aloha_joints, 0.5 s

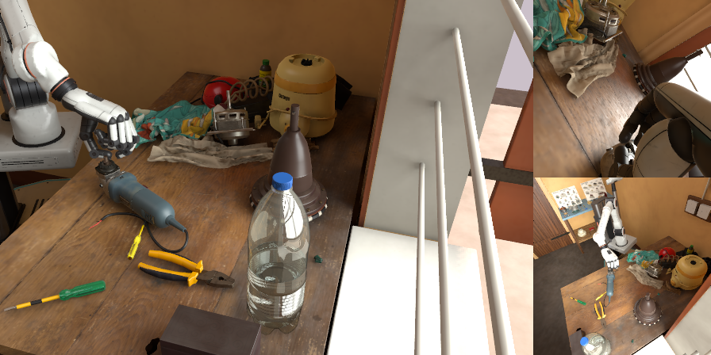R joints 67 3 107 31 52 -108, 385 -485 830, 6 -29 -95, 99 -6 8, 0, tips 24 53 155, 26 81 157, 9 62 105, -14 57 94, -30 55 84. Torso joints 239. Base. Camera 589 -1586 1511, 14 81 -56, 99 -15 3
[1.175, 0.053, 1.869, 0.538, 0.904, -1.887, 0.00, 0.024, 0.053, 0.155, 0.026, 0.081, 0.157, 0.009, 0.062, 0.105, -0.014, 0.057, 0.094, -0.030, 0.055, 0.084, 0.239, 0.000, 0.000, 0.000]

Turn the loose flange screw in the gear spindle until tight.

[1.170, 0.058, 1.843, 0.454, 0.927, -1.833, 0.00, 0.025, 0.052, 0.155, 0.026, 0.081, 0.157, 0.009, 0.062, 0.106, -0.014, 0.058, 0.094, -0.030, 0.055, 0.084, 0.239, 0.000, 0.000, 0.000]
